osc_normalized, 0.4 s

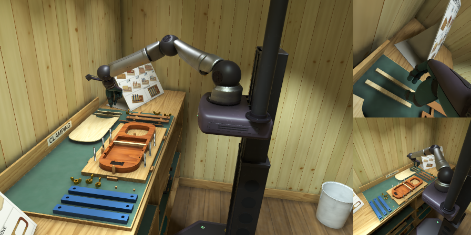R 653 -296 83, 0 0 -100, 0 -100 0, 22, tips 15 28 124, 24 65 125, 6 65 125, -10 40 66, -21 39 60. Base. Camera 125 1067 647, 11 -91 -41, -99 -14 5

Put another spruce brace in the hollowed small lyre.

[0.017, -0.026, -0.081, 0.000, 0.000, 0.000, 0.53, 0.000, 0.000, 0.000, 0.000, 0.000, 0.000, 0.000, 0.000, 0.000, 0.000, 0.000, 0.000, 0.000, 0.000, 0.000, 0.000, 0.000, 0.000]
